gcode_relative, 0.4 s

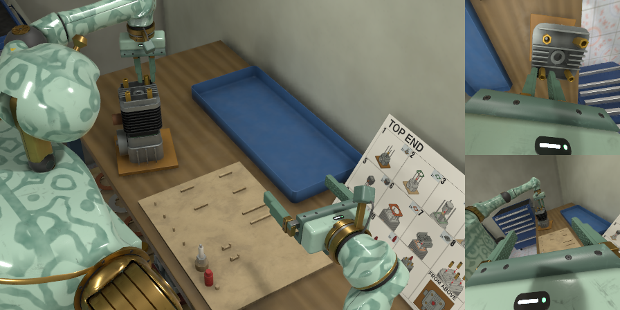R 424 -200 389, 24 97 -7, 97 -24 -9, 110. L 550 486 228, 0 0 -100, -83 56 0, 22. Base. Camera -153 -722 1109, 49 60 -64, 77 -64 -1

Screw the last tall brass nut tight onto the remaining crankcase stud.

T2 G91 G1 X-0.3 Y0.2 Z-0.3 A0.1 B0.1 C44.7 S0.0
